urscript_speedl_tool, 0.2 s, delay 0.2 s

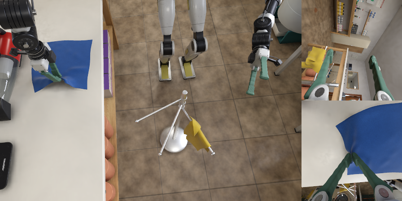R -415 819 471, 1 100 -5, -7 5 100, 2. L 422 885 455, -27 -3 -96, 4 -100 2, 124. Camera 1744, -3 91 40, 100 3 0

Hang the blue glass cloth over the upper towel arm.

speedl(in_tool([-0.062, -0.127, -0.180, 0.67, 0.00, -0.11]), a=5) # right
rq_move(255) # right
speedl(in_tool([0.000, 0.000, 0.000, 0.00, 0.00, 0.00]), a=5) # left
rq_move(0) # left
